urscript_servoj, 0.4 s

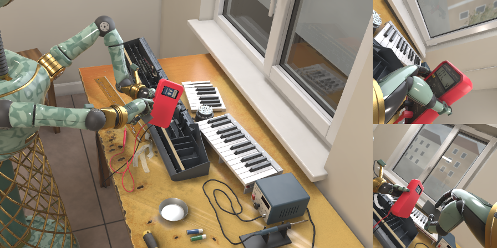R joints 127 7 46 63 32 -33 -68, 492 95 314, 7 58 -81, 45 71 54, 12, tips 15 24 90, 14 58 92, 5 38 53. L joints 143 41 -10 122 -48 70 115, 480 250 274, 65 -64 41, -75 -51 42, 76, tips 12 2 105, 17 -87 103, 2 -86 106. Torso joints 623. Camera 962 -757 1068, -29 73 -62, 90 42 8
servoj([2.2149, 0.1204, 0.8048, 1.1058, 0.5667, -0.5749, -1.1862]) # right
rq_move(218) # right
set_thumb([0.015, 0.024, 0.090]) # right
set_index([0.014, 0.058, 0.092]) # right
set_middle([0.005, 0.038, 0.053]) # right
servoj([2.4922, 0.7230, -0.1684, 2.1290, -0.8364, 1.2263, 2.0133]) # left
rq_move(13) # left
set_thumb([0.012, 0.002, 0.105]) # left
set_index([0.017, -0.087, 0.103]) # left
set_middle([0.002, -0.086, 0.106]) # left
set_torso([0.623])

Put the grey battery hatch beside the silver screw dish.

servoj([2.2320, 0.0835, 0.6755, 1.1475, 0.5269, -0.5219, -1.0951]) # right
rq_move(255) # right
set_thumb([0.015, 0.030, 0.088]) # right
set_index([0.015, 0.052, 0.089]) # right
servoj([2.5218, 0.5812, -0.1325, 2.2127, -0.3936, 1.1957, 1.8124]) # left
rq_move(59) # left
set_thumb([0.013, -0.030, 0.105]) # left
set_index([0.017, -0.071, 0.106]) # left
set_middle([0.004, -0.063, 0.105]) # left
